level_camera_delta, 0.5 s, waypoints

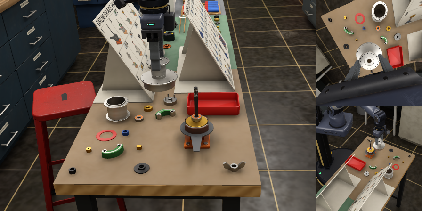R -27 356 875, 0 100 1, 13 0 99, 55. Camera 573, -3 48 88, 100 7 0

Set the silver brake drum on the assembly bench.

R471620510500500501490
